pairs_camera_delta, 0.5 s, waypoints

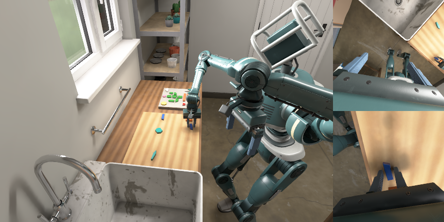R 164 95 1335, 3 81 58, -100 3 1, 30. L 228 82 625, 3 81 58, -27 -55 79, 110. Base. Camera 887, -3 -81 -58

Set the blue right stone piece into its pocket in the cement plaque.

R: position x=+0 y=+0 z=+0 grip=-30 | base forward=+0 left=+0 turn_left=+0.0
